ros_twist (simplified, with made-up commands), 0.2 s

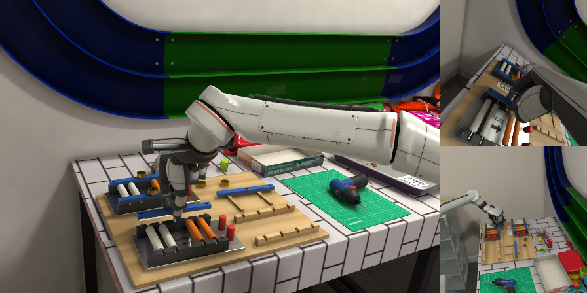R 644 268 83, 5 -1 -100, 97 -25 5, 11, tips 21 51 176, 34 83 178, 9 83 178, -14 60 80, -31 59 73. Camera -23 685 539, 73 -58 -37, -60 -80 7

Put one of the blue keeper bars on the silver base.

twist: {linear: {x: -0.002, y: 0.001, z: -0.010}, angular: {x: 0.00, y: 0.00, z: 0.07}}
gripper: {position: 0.000}
thumb: {thumb_x: 0.000, thumb_y: 0.000, thumb_z: 0.000}
index: {index_x: 0.000, index_y: 0.000, index_z: 0.000}
middle: {middle_x: 0.000, middle_y: 0.000, middle_z: 0.000}
ring: {ring_x: 0.000, ring_y: 0.000, ring_z: 0.000}
little: {little_x: 0.000, little_y: 0.000, little_z: 0.000}
